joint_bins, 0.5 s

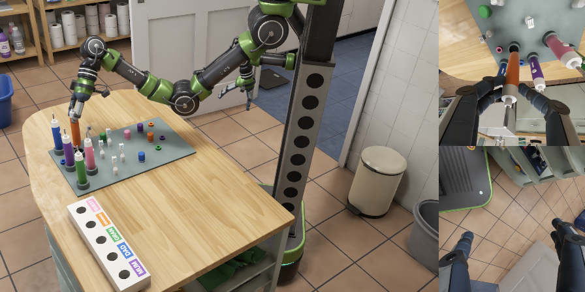R joints -1 -48 138 0 -109 0, 184 -219 760, 36 0 -93, 93 0 36, 126, tips 0 -75 146, 12 74 147, -12 74 147. L joints 11 38 89 -43 -107 -92, 686 418 1001, 37 10 -92, -37 93 -5, 18, tips 0 18 145, 12 -18 147, -12 -17 146. Torso joints 566. Base. Camera 103 1579 1806, 6 -80 -59, -99 -12 6

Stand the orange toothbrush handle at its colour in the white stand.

128 128 128 128 128 128 255 128 128 128 128 128 128 128 128 128 154 152 150 144 118 67 5 128 124 126 128 131 127 128 132 127 128 128 128 128
